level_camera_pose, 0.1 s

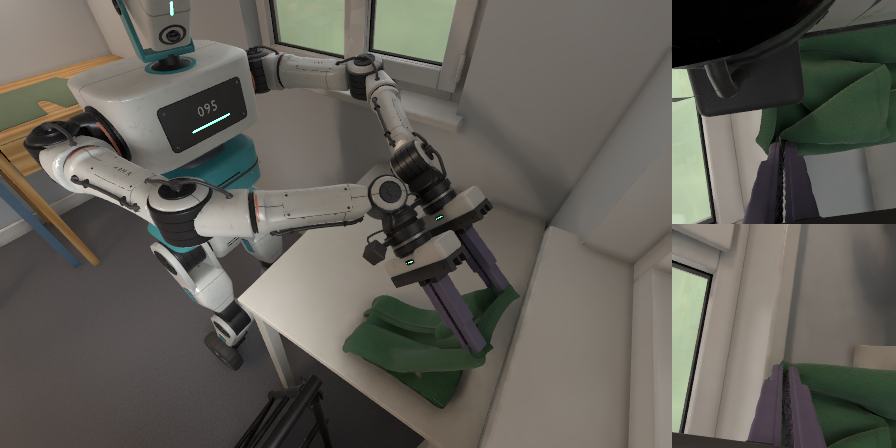R 202 465 201, 50 54 -68, -45 83 33, 5. L 276 464 306, 56 55 -62, -46 83 33, 4. Base. Camera 1507, -1 72 70, 100 1 0
R550616300550554432455583533005 L569616326556555438454583533004 B500500500

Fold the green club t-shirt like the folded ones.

R550613300550554432455583533000 L569613327556555438455583533000
